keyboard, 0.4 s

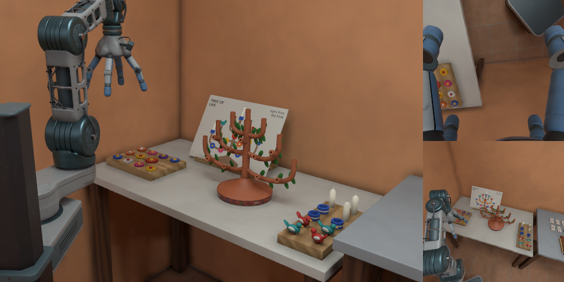R -304 279 1454, 0 100 0, -100 0 3, 160, tips 0 -93 158, 93 0 158, 0 93 158, -93 0 158. Base. Camera 712, 1 30 95, 100 -2 0

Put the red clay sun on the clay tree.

B -11 -1 7.5
